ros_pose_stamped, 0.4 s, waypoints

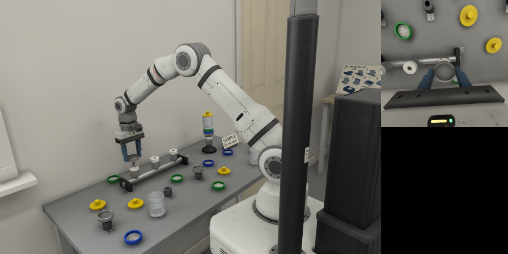R 643 210 132, -1 0 -100, -14 99 0, 53. Base. Camera -382 613 585, 78 -54 -30, -58 -81 -6
pose: {position: {x: 0.6433, y: 0.2101, z: 0.1315}, orientation: {x: 0.072, y: -0.997, z: 0.000, w: 0.003}}
gripper: {position: 0.0533}
base: {forward: 0.0000, left: 0.0000, turn_left: 0.000}

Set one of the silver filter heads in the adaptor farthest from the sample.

pose: {position: {x: 0.6428, y: 0.2099, z: 0.1138}, orientation: {x: 0.072, y: -0.997, z: 0.000, w: 0.003}}
gripper: {position: 0.0437}
